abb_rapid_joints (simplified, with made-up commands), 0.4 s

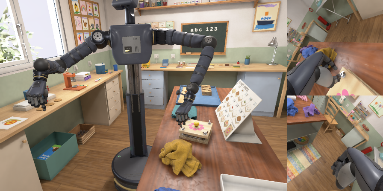R joints 27 57 -17 91 53 -67 11, 577 -445 295, 0 -1 -100, 100 0 0, 0, tips 21 44 80, 17 48 125, 6 43 74, -10 40 66, -22 39 60. L joints 79 55 -135 96 -16 -6 81, 469 275 93, 14 9 -99, -57 82 0, 6, tips 16 -32 124, 16 -62 125, 7 -44 67, -10 -41 60, -22 -40 54. Torso joints 884. Base. Camera 1413 6 629, -94 4 -34, 6 100 -5
T_ROB_R: MoveAbsJ [26.9,56.6,-17.1,91.1,52.9,-66.7,11.1], v10, fine, tool0;
T_ROB_R: g_MoveTo 0.0;
T_ROB_R: Set_thumb [20.8,44.2,80.5];
T_ROB_R: Set_index [17.2,48.0,124.6];
T_ROB_R: Set_middle [6.2,43.4,74.4];
T_ROB_R: Set_ring [-10.2,40.2,66.3];
T_ROB_R: Set_little [-21.9,39.0,59.8];
T_ROB_L: MoveAbsJ [79.4,54.6,-135.3,95.7,-16.4,-6.0,81.0], v10, fine, tool0;
T_ROB_L: g_MoveTo 5.8;
T_ROB_L: Set_thumb [16.1,-32.2,124.0];
T_ROB_L: Set_index [15.5,-62.3,125.0];
T_ROB_L: Set_middle [6.8,-43.6,67.2];
T_ROB_L: Set_ring [-9.9,-41.0,59.6];
T_ROB_L: Set_little [-22.0,-39.9,54.3];
Set_torso [883.5];
Set_base [0.0,0.0,0.0];

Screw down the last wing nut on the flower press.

T_ROB_R: MoveAbsJ [27.0,56.5,-17.1,90.9,52.9,-66.5,10.9], v10, fine, tool0;
T_ROB_R: Set_thumb [20.7,44.1,80.4];
T_ROB_R: Set_index [16.9,47.8,124.7];
T_ROB_R: Set_middle [6.1,43.8,74.0];
T_ROB_R: Set_ring [-10.4,39.6,67.0];
T_ROB_R: Set_little [-21.8,39.0,59.7];
T_ROB_L: MoveAbsJ [64.7,56.6,-115.9,104.2,7.9,-43.4,95.1], v200, fine, tool0;
T_ROB_L: g_MoveTo 0.0;
T_ROB_L: Set_thumb [16.2,-43.0,121.5];
T_ROB_L: Set_index [16.8,-51.8,122.5];
T_ROB_L: Set_middle [6.5,-43.1,71.3];
T_ROB_L: Set_ring [-9.9,-40.2,63.2];
T_ROB_L: Set_little [-21.4,-39.1,56.7];
Set_base [0.0,0.2,0.0];
